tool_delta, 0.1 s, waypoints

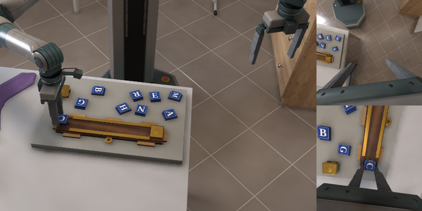R -282 1063 888, -1 100 -7, -8 -7 -99, 40. L 419 814 969, 0 100 0, 96 0 28, 128. Base. Camera 1133, 5 74 67, 100 -6 0

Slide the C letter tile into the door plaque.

R502499510500500500490 L500500500500500500500 B500500500
